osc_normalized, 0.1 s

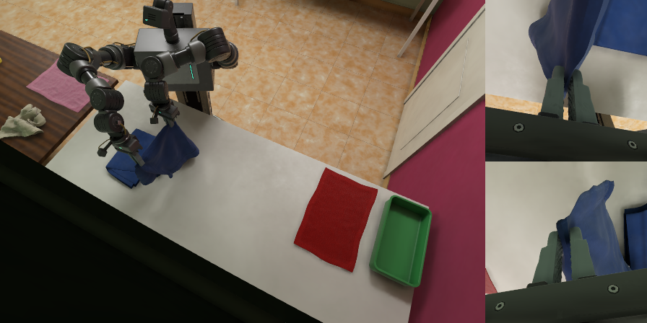R 661 -93 303, 28 24 -93, -43 -83 -35, 11. L 472 10 304, 0 0 -100, -46 -89 0, 7. Base. Camera 1158 307 1272, -45 2 -89, 2 100 1

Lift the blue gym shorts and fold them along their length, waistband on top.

[0.000, 0.000, 0.000, 0.000, 0.000, 0.000, 0.88, 0.000, 0.000, 0.000, 0.000, 0.000, 0.000, 0.90, 0.000, 0.000, 0.000]
